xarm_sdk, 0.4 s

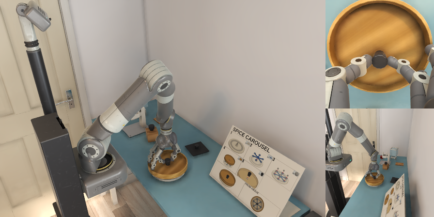R 450 72 76, -1 0 -100, -98 20 1, 27, tips 0 -27 176, 30 96 175, 0 24 178, -30 96 175. Camera -187 -1024 1073, 44 76 -47, 85 -52 -5
arm.set_servo_cartesian([450.3, 72.1, 76.0, 179.6, 0.1, -101.5])
arm.set_gripper_position(153)
arm.move_thumb(0.0, -26.6, 175.6)
arm.move_index(30.3, 95.9, 175.5)
arm.move_middle(0.0, 24.0, 177.7)
arm.move_ring(-30.3, 95.8, 175.5)

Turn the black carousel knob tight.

arm.set_servo_cartesian([450.4, 73.2, 77.8, 179.7, -0.1, -150.0])
arm.set_gripper_position(70)
arm.move_thumb(0.0, -13.8, 171.4)
arm.move_index(30.3, 95.5, 175.6)
arm.move_middle(0.0, 5.6, 171.5)
arm.move_ring(-30.3, 95.5, 175.6)
